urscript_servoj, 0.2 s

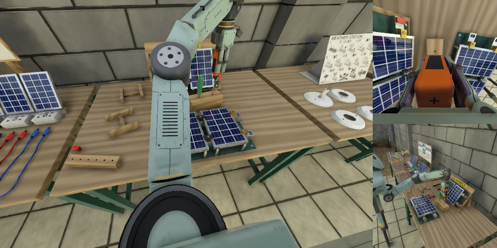R joints 1 117 88 46 -109 -109 -149, 787 -278 1079, 0 0 -100, -99 -15 0, 41. Torso joints 613. Base. Head -11 49. Camera 233 -15 1340, 65 -13 -75, -20 -98 0
servoj([0.0177, 2.0345, 1.5365, 0.7971, -1.8943, -1.9109, -2.6052])
rq_move(167)
set_torso([0.613])
set_base([0.000, 0.000, 0.0000])
set_head([-0.1986, 0.8490])

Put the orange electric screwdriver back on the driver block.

servoj([0.0047, 2.0236, 1.5311, 0.8274, -1.8916, -1.8982, -2.6122])
rq_move(188)
set_base([0.000, 0.000, 0.0001])
